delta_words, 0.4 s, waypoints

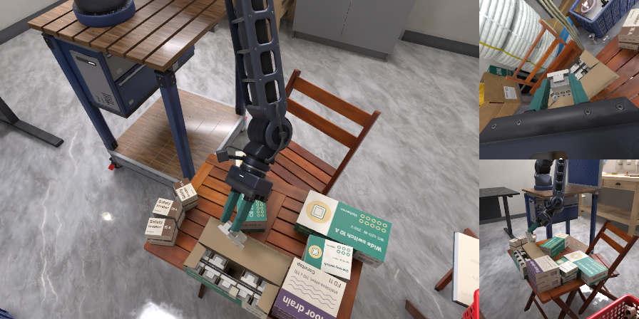R -18 608 288, -39 57 -72, -55 48 68, 36. Camera 1331, 0 79 61, 100 0 0

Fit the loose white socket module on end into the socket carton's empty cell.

R right 10 down 25 near 40 tipaway 7 ccw 17 tipleft 26 close 36
